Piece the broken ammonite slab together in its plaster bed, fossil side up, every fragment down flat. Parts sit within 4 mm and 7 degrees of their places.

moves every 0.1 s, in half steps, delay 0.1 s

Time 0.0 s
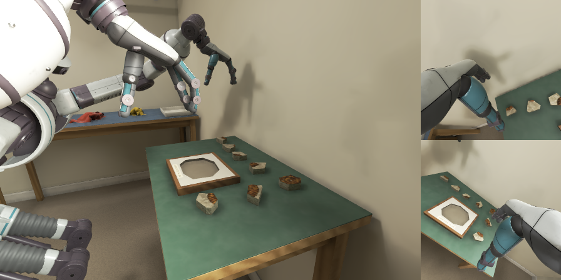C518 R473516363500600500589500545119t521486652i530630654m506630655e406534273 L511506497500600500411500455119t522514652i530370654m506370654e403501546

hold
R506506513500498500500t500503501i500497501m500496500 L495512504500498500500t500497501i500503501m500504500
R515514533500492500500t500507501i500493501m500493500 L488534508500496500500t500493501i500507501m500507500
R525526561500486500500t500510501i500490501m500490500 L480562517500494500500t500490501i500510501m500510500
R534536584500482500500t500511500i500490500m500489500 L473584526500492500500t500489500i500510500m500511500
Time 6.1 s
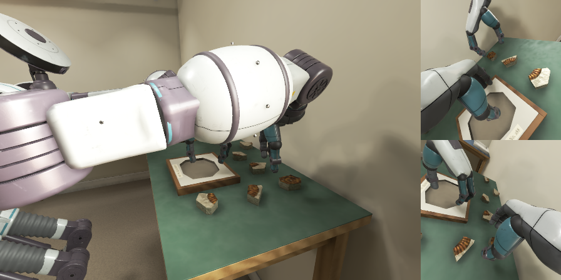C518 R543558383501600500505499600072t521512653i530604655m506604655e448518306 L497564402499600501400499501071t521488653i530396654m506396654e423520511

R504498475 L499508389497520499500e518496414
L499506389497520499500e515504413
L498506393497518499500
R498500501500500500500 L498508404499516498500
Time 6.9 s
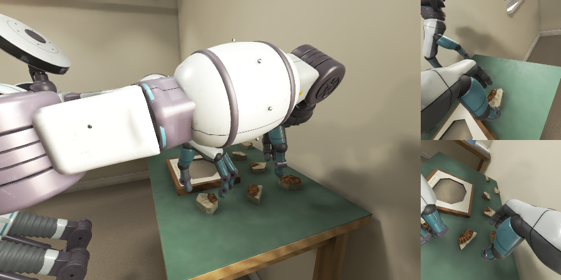C518 R543558378500600500504500600072t521512653i530604655m506604655e447519305 L496570367500600501402500522071t521488653i530396654m506396654e428519481

hold
R500500500
L499502498t500496500i500502500m500501500
L499510498t500493500i500505500m500505500
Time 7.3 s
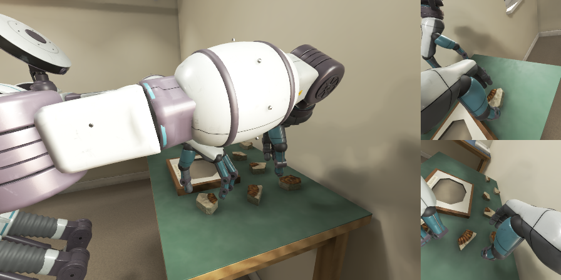C518 R543558378500600500504500600072t521512653i530604655m506604655e447519305 L496570367500600500403500522071t521487653i530396654m506396654e428520481

L497518499i500505500e500500500
L498524501t500495500i500505500m500505500
L500526500t500496500i500505500m500505500
L500524500i500505500
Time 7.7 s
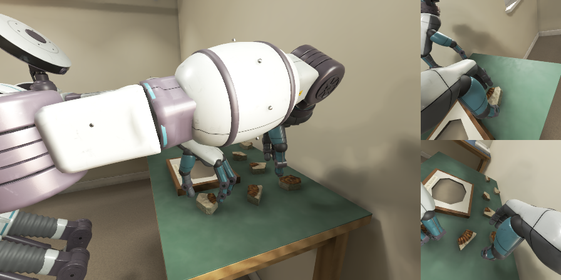C518 R543558378500600500504500600072t521512653i530604655m506604655e447519305 L496574367500600500403500522058t522481653i530402654m506402654e428520481

L500518500t500497500i500505500m500504500
Lt500497500i500499500m500504500
Lt500501500m500504500
Li500498500m500504500
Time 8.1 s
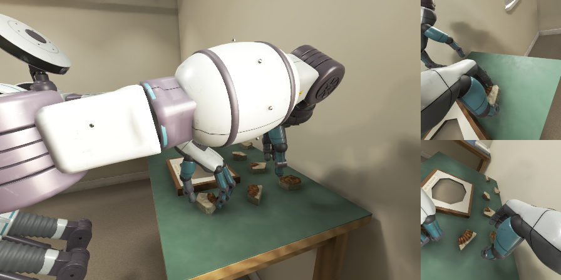C518 R543558378500600500504500600072t521512653i530604655m506604655e447519305 L496577367500600500402500522052t522478653i530405654m506407654e428523481

Lt500498500i500503500m499500500
Lt500492500i500506500m500500499
Lt501488499i500508499m500501499
hold
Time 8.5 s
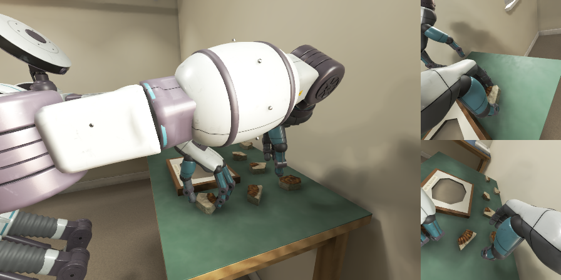C518 R543558378500600500504500600072t521512653i530604655m506604655e447519305 L496577367500600500402500522050t522477653i530406655m506407654e428523481

Lt500490499i500508499m500505500
hold
hold
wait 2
L500482500
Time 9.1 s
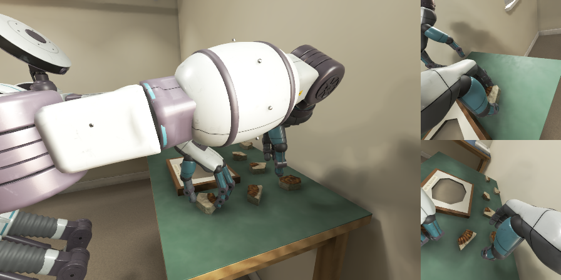C518 R543558378500600500504500600072t521512653i530604655m506604655e447519305 L496577367500600500402500522049t521477653i530407655m506408655e428523481

L499462503
L494450519500508500500
L488454540500520500500e496480552
L481470570499534498500e488472597
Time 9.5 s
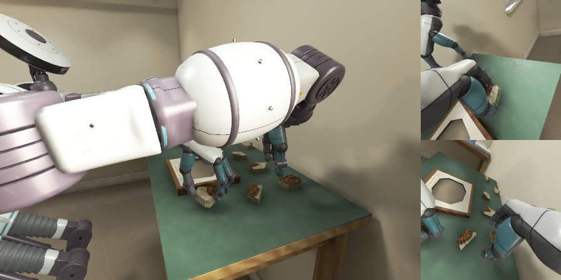C518 R543558378500600500504500600072t521512653i530604655m506604655e447519305 L496572367500600500403500523049t521477653i530407655m506408655e428520483

L473488595500546500500e479474627
L469496609498554501500e473498640
L467498610499556503500e468522633
L468500607499554503500e466540621
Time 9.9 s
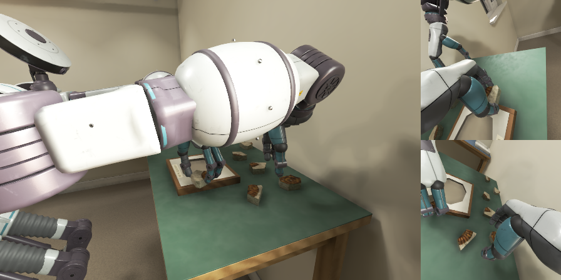C518 R543558378500600500504500600072t521512653i530604655m506604655e447519305 L491567382501600501412500548049t521477653i530407655m506408655e424516506

L468500607501554502500e463542609
L469502609501554502500e461548599
L470498607499554503500e458544590
L471502602499552503500e460546576
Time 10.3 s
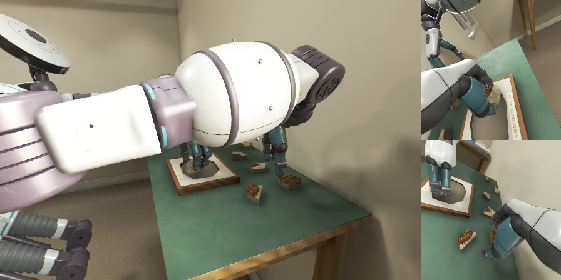C518 R543558378500600500504500600072t521512653i530604655m506604655e447519305 L484567405501600501438500578049t521477653i530407655m506408655e416524530

L473500591501548502500e466540558
L480508566501536502500e480532534
L488514540501522504500
L495514516t502489498i499506499m501503499
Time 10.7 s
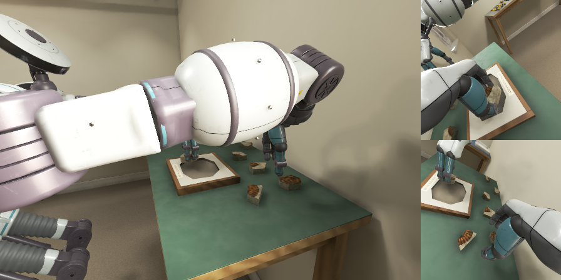C518 R543558379500600500504500600072t521512653i530604655m506604655e447519305 L478567426501600499471501596049t521477653i530407655m506408655e409533543

hold
L500500500
hold
hold
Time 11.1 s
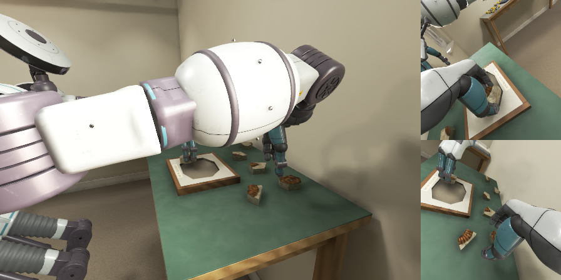C518 R543558378500600500504500600072t521512653i530604655m506604655e447519305 L477569428500600500475500597049t522477653i530407655m506408655e409534544

L499500498499502498500
L499504496501502497500
L499508498
L500512500
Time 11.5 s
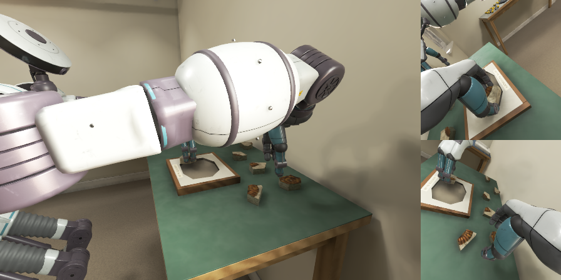C518 R543558379500600500504500600072t521512653i530604655m506604655e447519305 L477570428501600501476500597049t522477653i530407655m506408655e409535543

L499516503
L495514504t500490499i500507499
L494508502
hold
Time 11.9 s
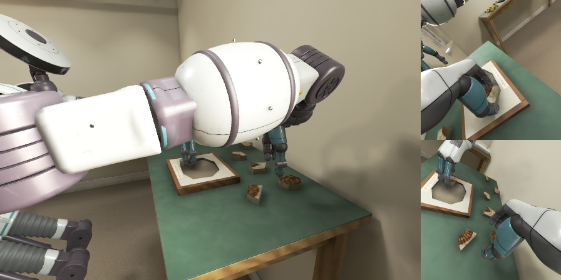C518 R543558378500600500504500600072t521512653i530604655m506604655e447519305 L477572428501600501476500597049t522477653i530407655m506408655e408536544

hold
hold
R497504524 L498502501t500495499i500504499m500502499
R495508550 L498504501t500501500i500501500m500501500
R494514578 Li500499500m500499500
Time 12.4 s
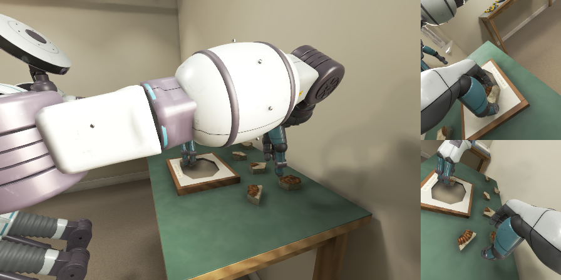C518 R543558380500600500504500600072t521512653i530604655m506604655e447519305 L476573428501600501475500597049t521477653i530407655m506407654e408536544

R494518597
R492520610e532500538 Lt500501500i500499500m500499500
R493520612e530504545 L499496503i500499500m500499500
R494522608 L498480501t500506500i500495500m500495500
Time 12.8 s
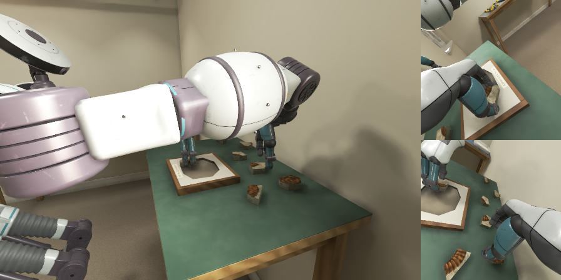C518 R542562399500600500504500600072t521512653i530604655m506604655e452518312 L476573428501600501475499597052t521478653i530405655m506406655e408537544

R494524595 L501464502500498500500t500509500i500492500m500491500
R493530561 L511458507500484500500t500507500i500494500e496468508
R496536527 L523462518500468500500t500503500i500498500m500497500e490458516
R499526504 L536474526500448500500e484456522
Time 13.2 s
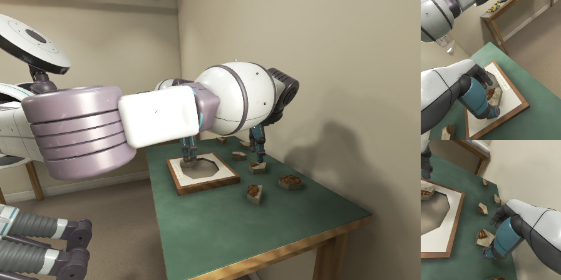C518 R540567418500600499504501600072t521512653i530604655m506604655e458518320 L477567429501600501471499596067t521485653i530398655m506398655e408533544

L544486532500436500500e482456523
L547492535497430499500m500501500e485454518
L548494537499428498500
L547492535499428498500
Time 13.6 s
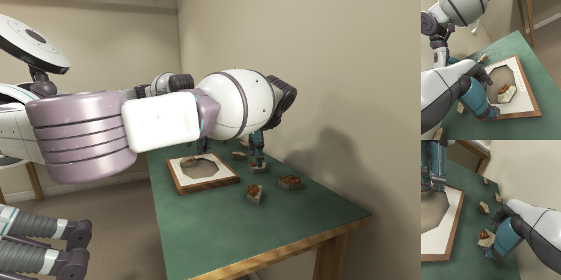C518 R540571419500600500504500600072t521512653i530604655m506604655e458520320 L485563435500600500434500575067t521486653i530398655m506398655e405523548

L547492535500428500500
L549492534500428500500
L549490534501426497500e512458473
L550492536502426499500e516458465
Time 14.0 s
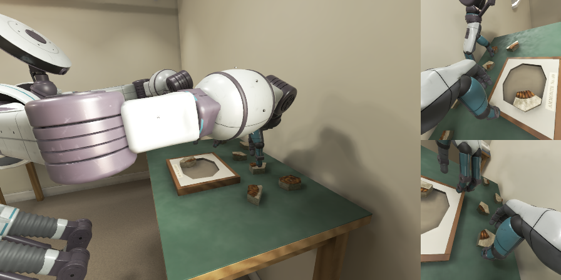C518 R540570419500600500504500600072t521512653i530604655m506604655e458520320 L495561443499600499405500532067t521486653i530398655m506398655e405516547

L549492534502428499500e523464454
L549496534502428499500
L550494536504428499500
L550492536503428501500e530480437
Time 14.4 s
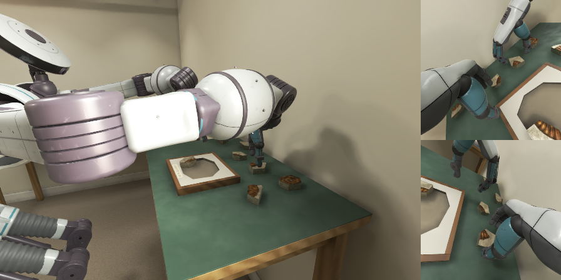C518 R540570419500600500504500600072t521512653i530604655m506604655e458520320 L506560450500600499402500480067t521486653i530398655m506398655e410509538

R500500500 L547492535503428501500e532484430
L545494534503430501500e532486426
L542494530504436499500
L533496523504450499500
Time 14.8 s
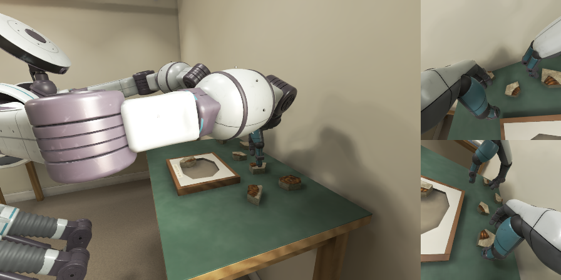C518 R540570419500600500504500600072t521512653i530604655m506604655e458519320 L516558458500600499425499434067t521486653i530398655m506398655e416506525

L524498515503466501500
L511500509503482501500
L503500503502494499500
hold
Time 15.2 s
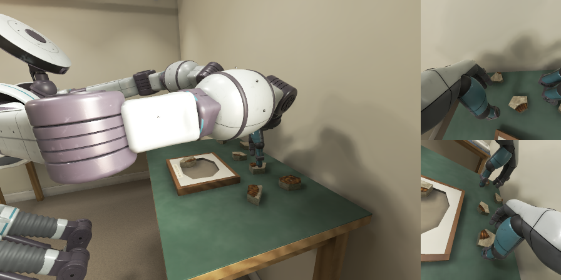C518 R540571419500600500504500600072t521512653i530604655m506604655e458519320 L521557462499600499446499416067t521486653i530398655m506398655e420506516

hold
R502510499t500502500i500499500m500498500
R504520501t500505500i500496500m500495500
R503530501500502500500m500495500
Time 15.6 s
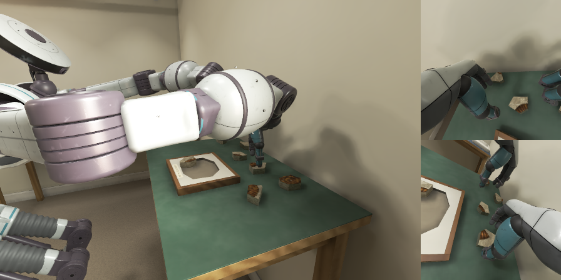C518 R540571419500600500504500600072t521512653i530604655m506604655e458520320 L521557462500600500446500416067t521486653i530398655m506398655e420506516

R500532500t500505500i500496500m500495500
R500528500t500504500i500495500m500495500
R500518500t500504500i500495500m500495500
R500508500t500504500i500495500m500495500
